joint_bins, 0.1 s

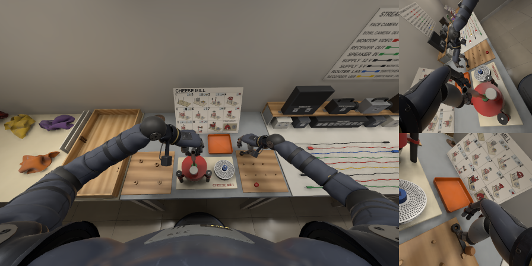R joints 22 47 -47 87 58 -38 -13, 516 -256 922, 0 1 -100, 81 59 1, 36, tips 15 21 124, 23 72 126, 6 72 125, -10 40 66, -21 39 60. L joints 36 35 -54 124 57 -72 -7, 389 26 1110, 2 -2 -100, -26 97 -2, 12, tips 14 -33 124, 23 -59 125, 5 -61 125, -10 -43 56, -22 -42 51. Torso joints 924. Base. Head 0 54. Camera 123 0 1626, 58 0 -81, 0 -100 0

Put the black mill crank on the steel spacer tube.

126 127 128 125 127 131 127 95 128 128 128 128 128 128 128 128 128 128 128 128 128 128 128 125 128 126 125 125 132 125 0 128 128 128 128 128 128 128 128 128 128 128 128 128 128 128 128 128 128 128 128 128
